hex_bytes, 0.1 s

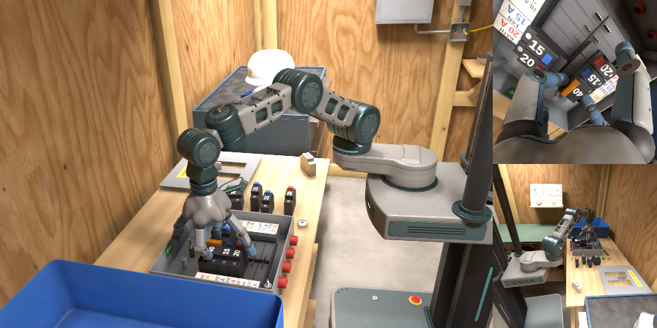R -119 619 755, 1 100 1, -27 1 -96, 38, tips 0 -28 156, 97 0 156, 0 28 156, -97 0 156. Base. Camera 704, -3 47 88, 100 6 0

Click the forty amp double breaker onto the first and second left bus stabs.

800800800800800800D918007998278008008008008CD84D800800800800800800
